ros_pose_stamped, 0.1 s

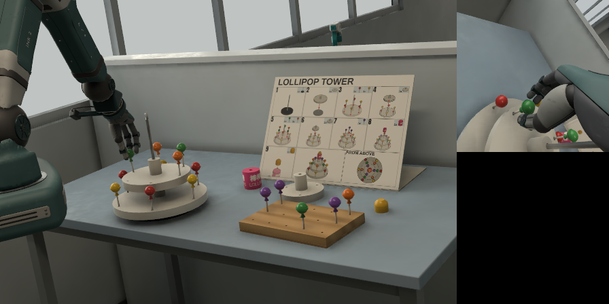R 380 436 155, 8 1 -100, 55 84 5, 33, tips 15 23 124, 21 71 126, 4 71 125. Base. Camera 30 -1349 598, 32 91 -26, 92 -36 -13
pose: {position: {x: 0.3800, y: 0.4357, z: 0.1554}, orientation: {x: 0.285, y: 0.958, z: 0.014, w: 0.037}}
gripper: {position: 0.0329}
thumb: {thumb_x: 0.0152, thumb_y: 0.0233, thumb_z: 0.1240}
index: {index_x: 0.0208, index_y: 0.0715, index_z: 0.1255}
middle: {middle_x: 0.0036, middle_y: 0.0709, middle_z: 0.1251}
base: {forward: 0.0000, left: 0.0000, turn_left: 0.000}

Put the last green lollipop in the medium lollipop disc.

pose: {position: {x: 0.3800, y: 0.4359, z: 0.1592}, orientation: {x: 0.286, y: 0.958, z: 0.014, w: 0.037}}
gripper: {position: 0.0337}
thumb: {thumb_x: 0.0154, thumb_y: 0.0227, thumb_z: 0.1239}
index: {index_x: 0.0207, index_y: 0.0720, index_z: 0.1255}
middle: {middle_x: 0.0036, middle_y: 0.0710, middle_z: 0.1251}
base: {forward: -0.0001, left: 0.0000, turn_left: 0.000}
